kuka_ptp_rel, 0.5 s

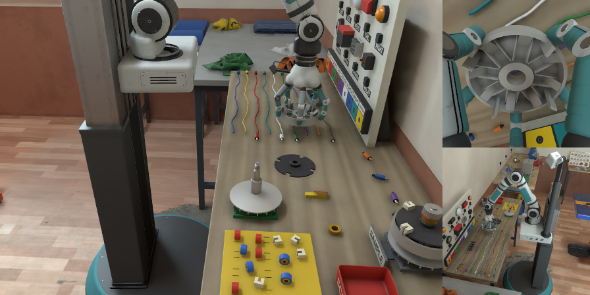R joints 6 25 124 0 31 -12, 486 -44 74, 0 0 -100, 100 10 0, 114, tips 0 -66 147, 63 -21 146, 38 52 147, -38 51 147, -61 -20 147. Torso joints 729. Base. Camera 235 -1089 565, 1 86 -51, 100 -1 0

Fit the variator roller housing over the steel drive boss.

PTP_REL {A1 17.22, A2 -6.67, A3 3.69, A4 -0.30, A5 2.97, A6 -13.72}
GRIP(99.0)
